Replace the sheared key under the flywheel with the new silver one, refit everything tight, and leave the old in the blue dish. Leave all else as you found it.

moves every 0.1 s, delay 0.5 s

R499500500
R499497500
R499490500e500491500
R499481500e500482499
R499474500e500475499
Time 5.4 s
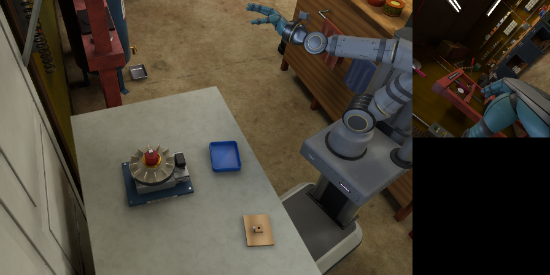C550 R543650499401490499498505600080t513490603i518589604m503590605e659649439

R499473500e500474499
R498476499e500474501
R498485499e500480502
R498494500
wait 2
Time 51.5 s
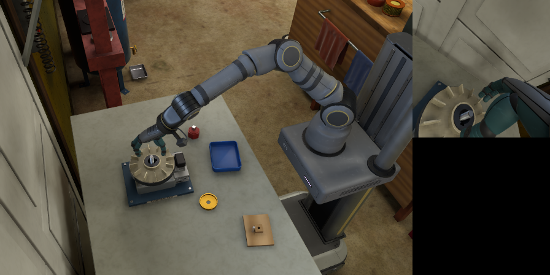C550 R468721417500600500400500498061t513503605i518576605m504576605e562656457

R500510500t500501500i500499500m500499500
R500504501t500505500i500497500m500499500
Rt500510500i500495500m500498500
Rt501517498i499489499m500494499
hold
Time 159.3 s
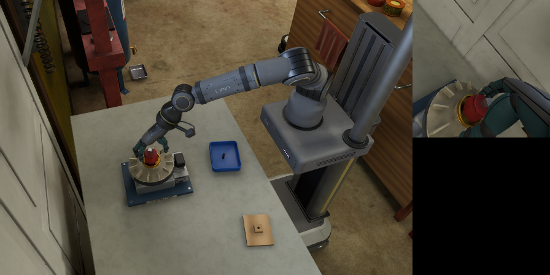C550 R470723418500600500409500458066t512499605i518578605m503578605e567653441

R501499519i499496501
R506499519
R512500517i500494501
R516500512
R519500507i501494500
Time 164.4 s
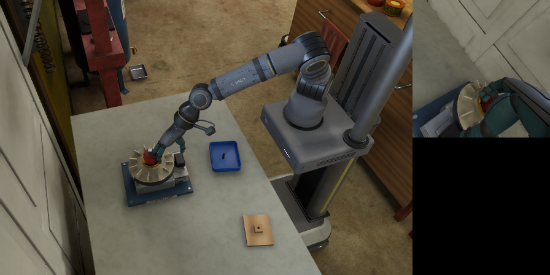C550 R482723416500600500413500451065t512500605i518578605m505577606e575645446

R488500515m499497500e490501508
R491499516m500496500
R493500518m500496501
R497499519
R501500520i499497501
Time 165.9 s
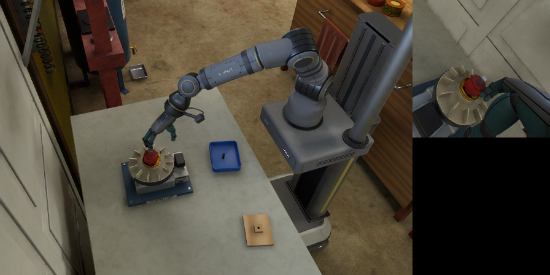C550 R476723429500600500412500452065t512500605i516577605m503579606e569645450

R502500477m502503499
R496500477m502506499
R489500479i500501500m502509499
R483501485m501510500
R480501490m500508500
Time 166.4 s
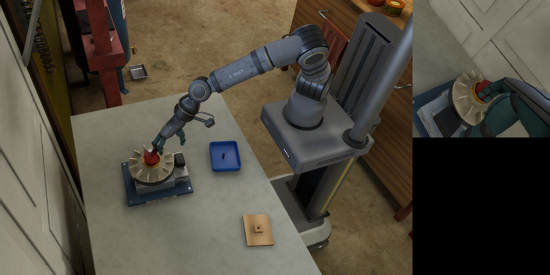C550 R483723424500600500412500452063t512500605i518577606m502575606e574643450

R478500497m499506500
R479500503
R481499510
R485500514m498499500
R489500515m499496500
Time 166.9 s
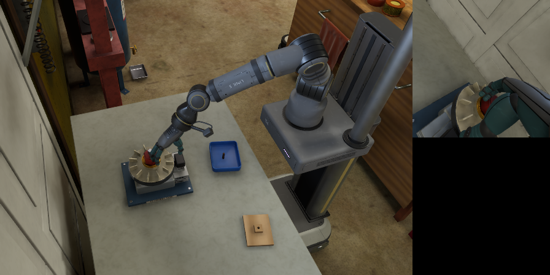C550 R481723415500600500413500451066t512500605i518578605m505579605e574646445

R492500515
R494499511m500497500
Ri499499500m500496501
Ri499498500m500498500
Rm500499500
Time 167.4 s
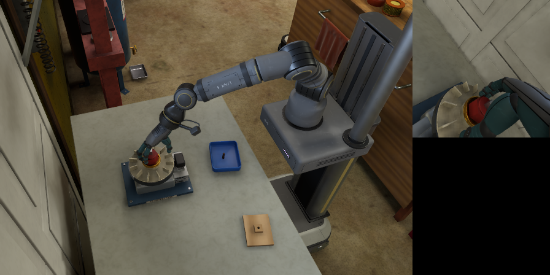C550 R472723417500600500413500451068t512500605i518579605m504583605e567650443

Ri499497500
R500499502
R500499507i499496500
R499499514
R502500519
R507500520i500495501
R514500516i500494501e508487512
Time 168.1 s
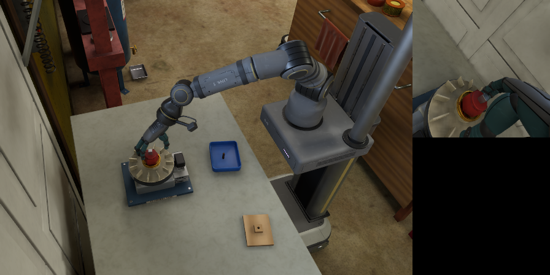C550 R470723421500600500413500451066t512500605i518580605m503578605e566651445

R518499512e512486512
R521500505i501494501e514487510
R521500500
R519500493
R516500489i502500500
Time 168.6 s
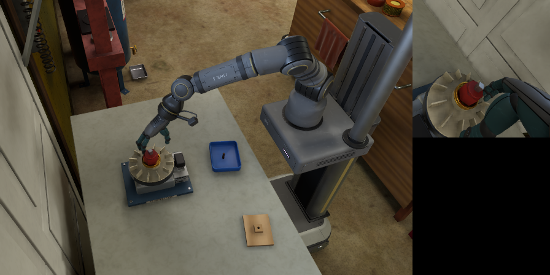C550 R471723427500600500413500451066t512500605i517581605m503578605e566649447

R513500485i501502500
R510499484i500504500
R507500481
R503501479m502504500
R497502478
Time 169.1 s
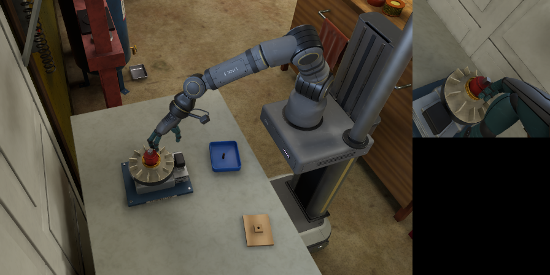C550 R480723428500600500413500451063t512500605i517574606m503578605e572644451

R491502479m502507500
R484502484m501507500
R480501489
R478500497m499505500
R479500502
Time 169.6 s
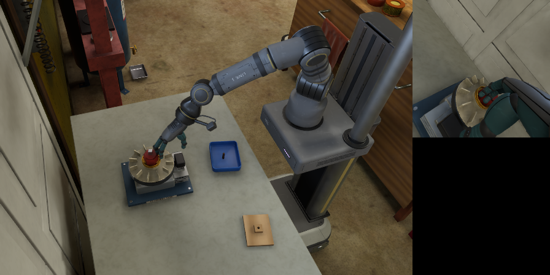C550 R484722420499600500412499452063t512500605i518578606m503574605e575643449

R482500509m498502500
R485500513
R488499516m498499500
R490499516m499497500
R493500518m500496500
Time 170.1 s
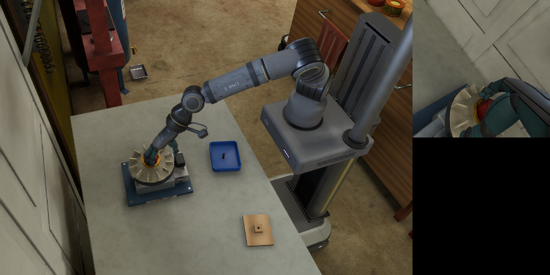C550 R477723414500600500413500451066t512500605i518578606m505581605e571648443

R495500520i499499500
R501499520i499497500
R507499520
R513499517i499495500
R517499512i500494500
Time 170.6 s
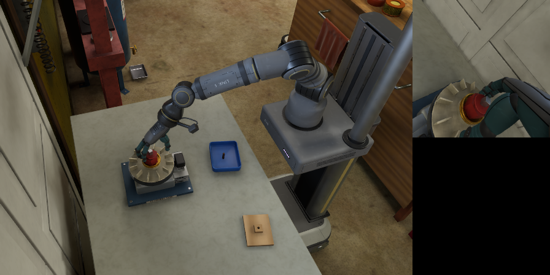C550 R471723420500600500413500451068t512500605i519580605m503581605e566651444

R520499506i500494500
R521500500
R520500494i501497501
R517500489i502499501
R514500485i502501501
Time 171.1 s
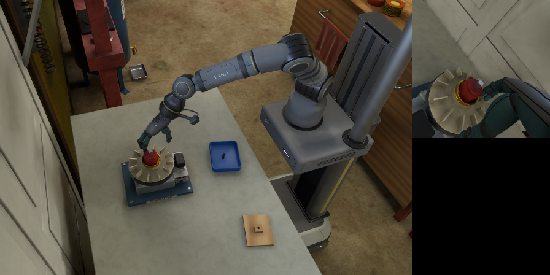C550 R473723428500600500412500452067t512500605i517581605m503579605e567648448

R510500484i501502500e507497499
R507500482i500503500
R504500479
R498501478
R493501480m502505501
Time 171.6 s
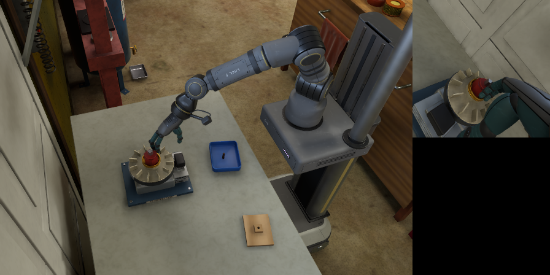C550 R481723427500600500413500451064t512500605i517575606m503579605e573643450

R493501487m501505500
R495501492m501507500
R495501494m500507500
R494500493m499500500
R489499493
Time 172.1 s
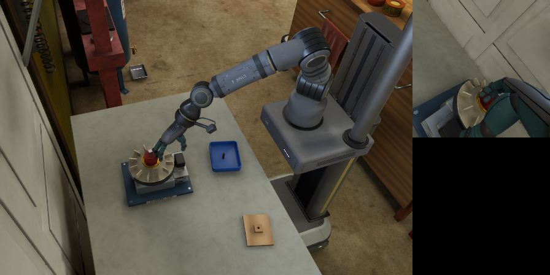C550 R483722418500600500413500451064t512500605i518578606m503575605e575643448

R484500495
R480500499500499500500
R479500503499496501500t500502500i500499500m500497500
R481501507498489501500t500504500i500496500m500495500
R484501509497480502500m500495500
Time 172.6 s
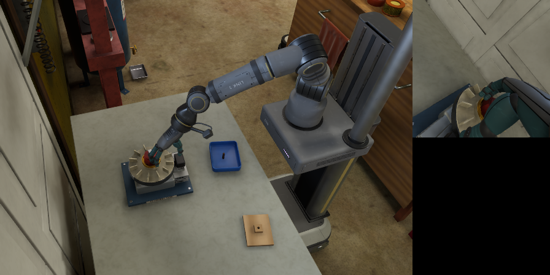C550 R481723414500600500413500451066t512500605i518578606m504581605e574646445

R487502510496469503500t500504500i500496500m500495500
R490502509495462504500t501500500i500501500m500499500
R492502508494460505500t501507500i500496500m500498500
R493503506494463504500t500501500i500499500
R495502505496472503500t500506500i500497500m500497500
